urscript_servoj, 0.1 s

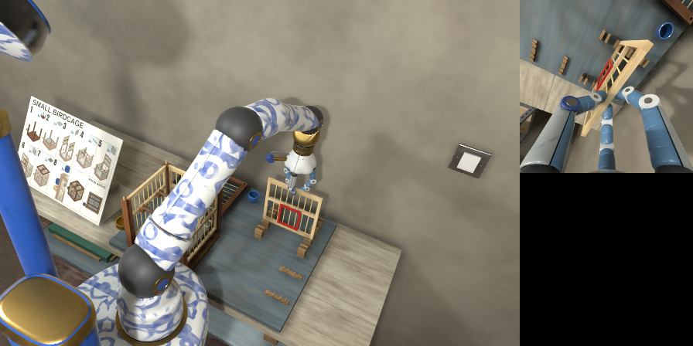R joints 17 41 5 77 -4 63 -10, 596 -125 230, 0 0 -100, 100 -1 0, 14, tips 0 -8 146, 15 11 147, -15 11 147. Torso joints 585. Base. Camera -366 -392 1107, 71 29 -64, 44 -89 9
servoj([0.2905, 0.7099, 0.0949, 1.3383, -0.0649, 1.0998, -0.1755])
rq_move(230)
set_thumb([0.000, -0.008, 0.146])
set_index([0.015, 0.011, 0.147])
set_middle([-0.015, 0.011, 0.147])
set_torso([0.585])
set_base([0.000, 0.000, 0.0000])

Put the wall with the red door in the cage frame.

servoj([0.2813, 0.6035, 0.0994, 1.3900, -0.0571, 1.1564, -0.1631])
rq_move(254)
set_thumb([0.000, 0.007, 0.138])
set_index([0.012, -0.002, 0.143])
set_middle([-0.011, -0.002, 0.143])
